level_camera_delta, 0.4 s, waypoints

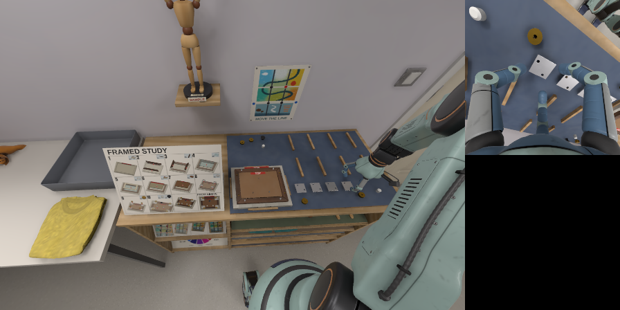R 529 668 366, -1 100 0, -100 -1 -6, 60, tips 0 -38 147, 33 19 147, -33 19 146. Base. Camera 737, 0 80 61, 100 0 0

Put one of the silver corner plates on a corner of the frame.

R499541501500500500501t500500500i500500500m500500500 B500500500
